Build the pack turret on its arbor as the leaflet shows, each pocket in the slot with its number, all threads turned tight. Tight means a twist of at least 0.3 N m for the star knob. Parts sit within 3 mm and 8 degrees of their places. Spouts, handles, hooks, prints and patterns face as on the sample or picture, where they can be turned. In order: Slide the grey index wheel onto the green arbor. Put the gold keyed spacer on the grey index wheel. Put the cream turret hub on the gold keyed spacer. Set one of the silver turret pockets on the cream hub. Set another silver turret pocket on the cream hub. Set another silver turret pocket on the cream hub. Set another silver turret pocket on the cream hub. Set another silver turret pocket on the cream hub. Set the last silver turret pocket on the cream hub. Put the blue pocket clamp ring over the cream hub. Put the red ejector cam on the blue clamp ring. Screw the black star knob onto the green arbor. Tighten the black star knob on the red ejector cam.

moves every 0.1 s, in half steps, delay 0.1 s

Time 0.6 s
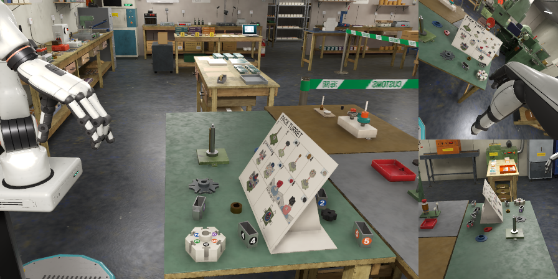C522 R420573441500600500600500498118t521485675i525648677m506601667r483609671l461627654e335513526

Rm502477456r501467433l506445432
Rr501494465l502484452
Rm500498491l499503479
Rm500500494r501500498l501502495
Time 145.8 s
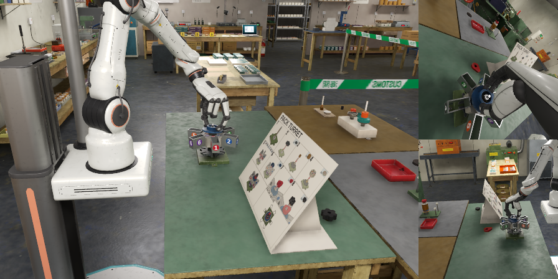C522 R505614583495599491584499446041t521535676i534597678m509598678r486561579l469559572e432493529

R502500494
R502500494
R498500494504500498500
R497500492506500496500
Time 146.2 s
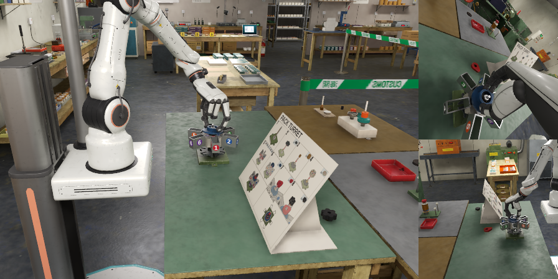C522 R505615582494599490584500446041t520534676i534596678m509598678r486561579l469559572e432493529

R495500492511500493500
R494502494513500493500
R494506496511500493500
R498508498506502494500
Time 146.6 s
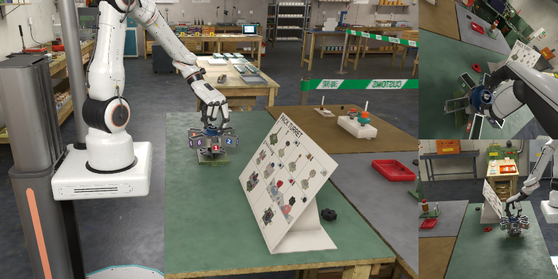C522 R505616581498600498584500446041t520534676i534597678m510598678r486561579l469559572e430491525

R500508498
R500506496
R498504496t503525494m499488496
R498502498
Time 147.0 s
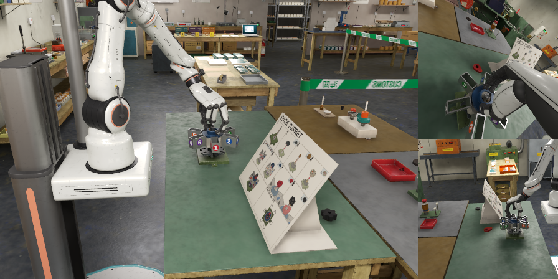C522 R505618581501600500584500445041t520534676i534597678m510598678r486561579l469559572e429491525

R500502498
R500502498
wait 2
Rt501513497i499494498m500494498
Rt499500500i500499500m500499500
R500500498t500499500i500501500m500501500
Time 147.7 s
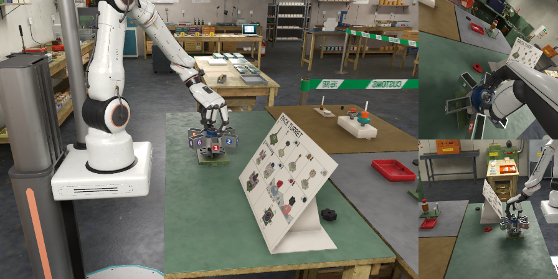C522 R505618581501600501584500445042t520534676i534597678m509598678r486561579l469559572e429491525

R498498498t500499500i500502500m500502500
R498492498t500499500i500502500m500502500
R500480496t500498500i500503500m500503500
R502454496t501492500i500509500m500508500r500498505l501498505
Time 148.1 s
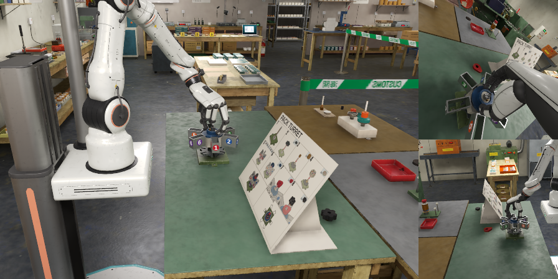C522 R505617581501600500584500445047t520532677i534600678m509601678r486561579l469559572e429491524

R506434496500502500500t501489500i500512500m500511500l500498504
R527436492500506500500r500497510l501497508
R551454486500508500500l501499504
R577488481500512502500t500499500r500500505
